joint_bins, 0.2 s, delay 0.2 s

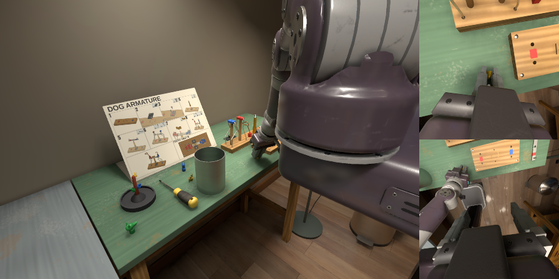R joints 26 7 11 123 0 39 -26, 331 -324 349, 0 0 -100, 0 -100 0, 94. L joints -52 69 38 44 -64 14 92, 432 -204 20, 41 -16 -90, -36 -93 0, 14. Torso joints 890. Base. Camera -14 450 466, 68 -59 -43, -67 -74 -4

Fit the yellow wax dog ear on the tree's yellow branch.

128 128 128 128 128 128 128 255 128 116 128 141 132 129 123 0 128 128 128 128
